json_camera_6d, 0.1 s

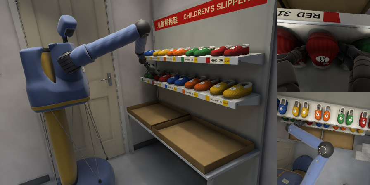R 212 -162 1782, 67 59 46, -43 -20 88, 86, tips 0 -57 176, 15 51 178, -15 52 178. Base. Camera 729, -9 -96 -26
{"arm": {"position": [0.212, -0.162, 1.782], "rotation": [-0.608, 0.785, -0.121, -0.429, -0.197, 0.882], "gripper": 0.086, "thumb": [0.000, -0.057, 0.176], "index": [0.015, 0.051, 0.178], "middle": [-0.015, 0.052, 0.178]}, "base": [0.000, 0.000, 0.000]}

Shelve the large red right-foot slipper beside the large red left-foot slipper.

{"arm": {"position": [0.193, -0.162, 1.773], "rotation": [-0.607, 0.785, -0.121, -0.429, -0.196, 0.882], "gripper": 0.087, "thumb": [0.000, -0.056, 0.176], "index": [0.015, 0.054, 0.178], "middle": [-0.015, 0.053, 0.178]}, "base": [0.000, 0.000, 0.000]}
